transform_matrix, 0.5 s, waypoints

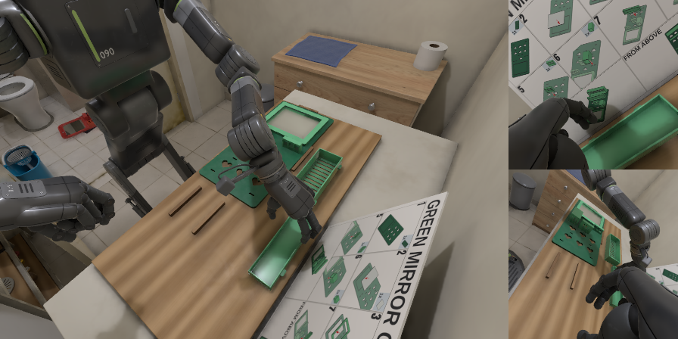R 383 -328 1086, 0 0 -100, 19 98 0, 36, tips 15 21 124, 24 72 125, 6 72 125, -10 40 67, -22 39 59. L 614 -57 930, 0 0 -100, -100 2 0, 74, tips 15 -2 125, 24 -91 125, 6 -91 125, -10 -40 66, -21 -39 60. Base. Camera 748 -315 1440, -44 51 -74, 79 60 -6
right matrix: -0.981 0.194 0.004 0.383 0.194 0.981 0.003 -0.328 -0.003 0.003 -1.000 1.086; gripper: 0.036; thumb: 0.015 0.021 0.124; index: 0.024 0.072 0.125; middle: 0.006 0.072 0.125; ring: -0.010 0.040 0.067; little: -0.022 0.039 0.059
left matrix: -0.015 -1.000 -0.003 0.614 -1.000 0.015 0.003 -0.057 -0.003 0.003 -1.000 0.930; gripper: 0.074; thumb: 0.015 -0.002 0.125; index: 0.024 -0.091 0.125; middle: 0.006 -0.091 0.125; ring: -0.010 -0.040 0.066; little: -0.021 -0.039 0.060
base: 0.000 0.000 0.000

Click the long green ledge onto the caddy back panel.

right matrix: -0.981 0.195 0.004 0.383 0.195 0.981 0.003 -0.328 -0.003 0.003 -1.000 1.086; middle: 0.006 0.072 0.126; ring: -0.010 0.040 0.066; little: -0.021 0.039 0.060
left matrix: -0.015 -1.000 0.002 0.617 -1.000 0.016 0.006 -0.057 -0.006 -0.002 -1.000 0.928; thumb: 0.015 -0.002 0.124; little: -0.021 -0.039 0.059
